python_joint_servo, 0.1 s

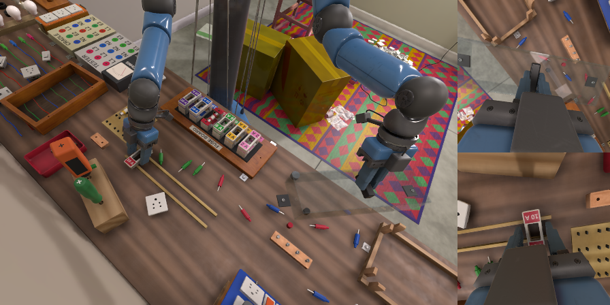R joints -10 30 56 -13 -70 42, 666 -165 879, 30 -17 -94, -49 -87 0, 48. L joints 22 45 60 2 -86 -5, 710 457 1054, 32 9 -94, 27 -96 0, 18. Torso joints 782. Base. Camera 1002 107 1529, -53 1 -85, -16 98 11
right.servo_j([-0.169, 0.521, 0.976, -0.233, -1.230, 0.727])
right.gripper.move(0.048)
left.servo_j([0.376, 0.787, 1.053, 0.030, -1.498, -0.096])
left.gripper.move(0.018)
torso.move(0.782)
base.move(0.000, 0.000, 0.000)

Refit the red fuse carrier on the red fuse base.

right.servo_j([-0.169, 0.520, 0.971, -0.234, -1.222, 0.729])
left.servo_j([0.376, 0.783, 1.064, 0.031, -1.503, -0.096])
left.gripper.move(0.000)
